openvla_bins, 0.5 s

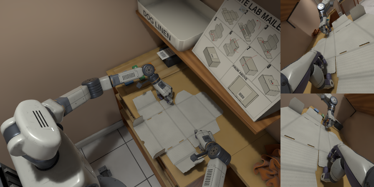R 302 252 1133, 4 41 91, -22 -89 41, 20, tips 16 22 107, 17 70 107, 6 43 74, -10 40 66, -22 39 60. L 149 47 1295, 22 67 71, -71 -38 59, 20, tips 16 -22 107, 17 -70 107, 6 -43 74, -10 -40 66, -22 -39 60. Base. Camera 1894, -8 -58 -81

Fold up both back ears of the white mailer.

116 96 112 164 120 131 43 129 130 128 128 128 128 128 128 128 128 128 128 128 128 128 135 122 92 104 152 113 40 128 126 127 128 128 128 128 128 128 128 128 128 128 128 128 128 128 128
